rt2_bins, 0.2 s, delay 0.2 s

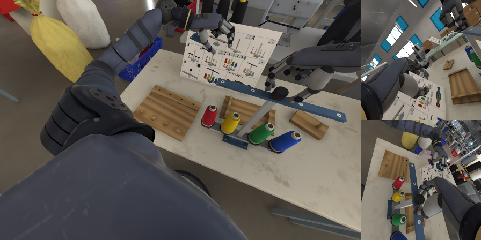R 437 19 311, 1 1 -100, 18 98 1, 42, tips 15 18 124, 24 75 125, 6 75 125, -10 41 64, -21 39 58. L 545 269 278, 36 -49 -79, -45 65 -61, 44, tips 15 -17 125, 24 -77 125, 6 -76 125, -10 -40 66, -22 -39 60. Base. Head 44 60. Camera 98 46 559, 36 35 -87, 70 -72 0

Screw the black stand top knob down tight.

0 128 128 128 127 127 207 144 128 128 128 128 128 128 128 128 128 128 127 128 128 128 128 128 128 128 128 128 128 137 128 128 128 128 128 128 128 128 128 128 128 128 128 128 128 128 128 128 128 128
